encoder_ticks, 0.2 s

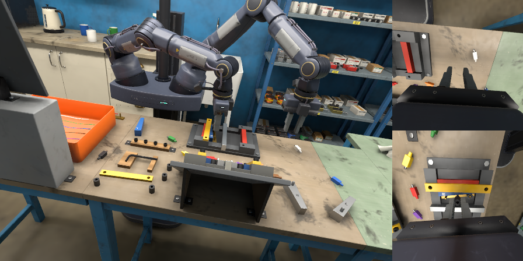R joints -49 86 28 37 -40 80 -26, 389 322 64, 0 0 -100, -99 -11 0, 14. L joints 44 29 -2 75 -14 62 -41, 390 592 102, 0 0 -100, 1 100 0, 27. Torso joints 581. Base. Camera 1128 301 487, -85 -6 -52, -13 99 10
1490,3028,2364,2465,1596,2960,1747,14,2549,2377,2025,2899,1884,2758,1583,27,581,0,0,2048

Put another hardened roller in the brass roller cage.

1491,3030,2362,2471,1595,2954,1750,0,2549,2377,2025,2899,1884,2758,1583,27,581,0,0,2048
